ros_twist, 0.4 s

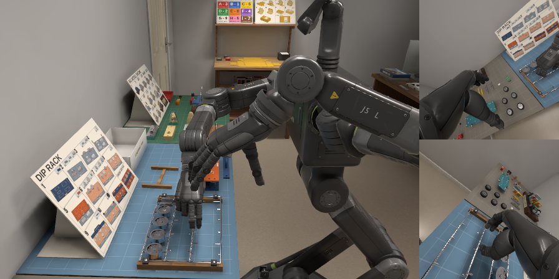R 385 234 93, 0 0 -100, 0 100 0, 42, tips 15 18 124, 23 75 126, 7 75 125, -10 41 66, -21 40 59. L 305 471 371, 0 0 -100, -100 0 0, 96, tips 15 12 123, 21 -106 124, 4 -106 125, -13 -107 122, -28 -104 102. Base. Camera 322 988 687, 3 -91 -42, -100 -4 0

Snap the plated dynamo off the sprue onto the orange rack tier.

right_twist: {linear: {x: 0.000, y: 0.001, z: 0.000}, angular: {x: 0.00, y: 0.00, z: 0.00}}
right_gripper: {position: 0.042}
right_thumb: {thumb_x: 0.000, thumb_y: 0.000, thumb_z: 0.000}
right_index: {index_x: 0.000, index_y: 0.000, index_z: 0.000}
right_middle: {middle_x: 0.000, middle_y: 0.000, middle_z: 0.000}
right_ring: {ring_x: 0.000, ring_y: 0.000, ring_z: 0.000}
right_little: {little_x: 0.000, little_y: 0.000, little_z: 0.000}
left_twist: {linear: {x: 0.001, y: 0.001, z: 0.000}, angular: {x: 0.00, y: 0.00, z: 0.00}}
left_gripper: {position: 0.096}
left_thumb: {thumb_x: 0.000, thumb_y: 0.000, thumb_z: 0.000}
left_index: {index_x: 0.000, index_y: 0.000, index_z: 0.000}
left_middle: {middle_x: 0.000, middle_y: 0.000, middle_z: 0.000}
left_ring: {ring_x: 0.000, ring_y: 0.000, ring_z: 0.000}
left_little: {little_x: 0.000, little_y: 0.000, little_z: 0.000}
cmd_vel: {linear: {x: 0.084, y: -0.241}, angular: {z: -0.003}}
